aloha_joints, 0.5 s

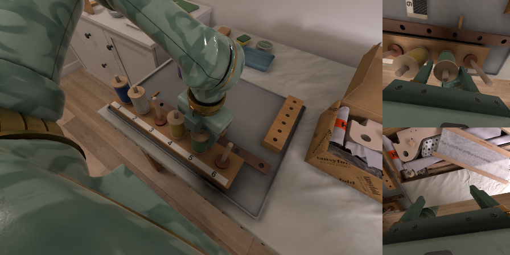R joints 152 -10 121 78 10 102 96, 538 -430 323, 0 0 -100, 0 -100 0, 110. L joints 127 39 -110 138 123 -89 115, 369 139 120, 0 2 -100, -11 -99 -2, 62. Torso joints 185. Base. Head 36 57. Camera 195 41 463, 44 32 -84, 59 -80 0
[2.210, 0.674, -1.912, 2.401, 2.146, -1.561, 2.014, 0.56, 2.651, -0.173, 2.105, 1.353, 0.169, 1.787, 1.667, 1.00, 0.185, 0.000, 0.000, 0.000, 0.635, 0.998]

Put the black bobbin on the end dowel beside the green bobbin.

[2.309, 0.784, -1.867, 2.280, 2.354, -1.694, 1.766, 0.59, 2.651, -0.173, 2.105, 1.352, 0.169, 1.788, 1.668, 1.00, 0.185, 0.000, 0.000, 0.000, 0.635, 0.997]
